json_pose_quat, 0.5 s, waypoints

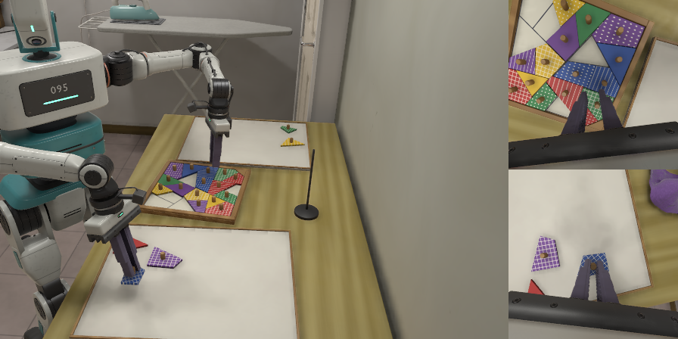R 619 -95 81, 21 8 -97, 37 -93 0, 12. L 355 392 79, -3 -6 -100, -90 44 0, 24. Base. Camera 1366 -478 832, -59 63 -51, 71 70 4
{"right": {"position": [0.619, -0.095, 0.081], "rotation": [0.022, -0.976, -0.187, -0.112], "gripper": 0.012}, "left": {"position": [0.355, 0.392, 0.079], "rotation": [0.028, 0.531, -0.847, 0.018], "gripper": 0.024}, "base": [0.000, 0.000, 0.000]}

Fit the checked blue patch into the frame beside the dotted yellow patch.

{"right": {"position": [0.512, 0.027, 0.082], "rotation": [0.047, -0.917, -0.383, -0.103], "gripper": 0.000}, "left": {"position": [0.318, 0.593, 0.079], "rotation": [-0.058, 0.518, -0.853, -0.033]}}
